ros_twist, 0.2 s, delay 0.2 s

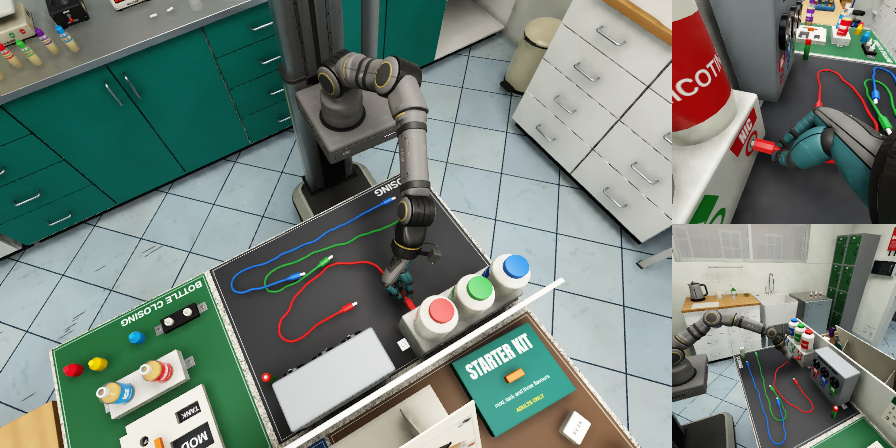R 680 -133 51, 61 17 -77, -8 -96 -27, 0, tips 10 33 104, 13 46 106, 5 37 59. Base. Camera 840 -330 899, -43 14 -89, 43 90 -6

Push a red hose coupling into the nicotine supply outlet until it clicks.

twist: {linear: {x: 0.028, y: 0.011, z: -0.001}, angular: {x: 0.00, y: 0.00, z: 0.00}}
gripper: {position: 0.000}
thumb: {thumb_x: 0.000, thumb_y: 0.000, thumb_z: 0.000}
index: {index_x: 0.000, index_y: 0.000, index_z: 0.000}
middle: {middle_x: 0.000, middle_y: 0.000, middle_z: 0.000}
cmd_vel: {linear: {x: -0.002, y: 0.000}, angular: {z: 0.00}}
